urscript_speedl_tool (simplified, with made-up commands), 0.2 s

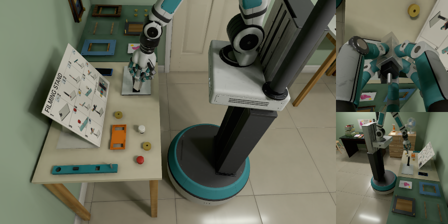R -98 669 729, -25 97 -1, -82 -20 54, 20, tips 0 -21 145, 16 -4 146, 6 15 144, -7 15 144, -19 -5 145. Base. Camera 1647, 4 78 62, 100 -5 0

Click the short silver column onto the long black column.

speedl(in_tool([-0.099, 0.148, -0.095, 0.32, -0.22, -1.14]), a=5)
rq_move(198)
set_thumb([0.000, 0.000, 0.000])
set_index([0.000, 0.000, 0.000])
set_middle([0.005, -0.002, 0.002])
set_ring([-0.005, 0.000, 0.005])
set_little([0.000, 0.000, 0.000])
set_base([0.000, 0.000, 0.00])
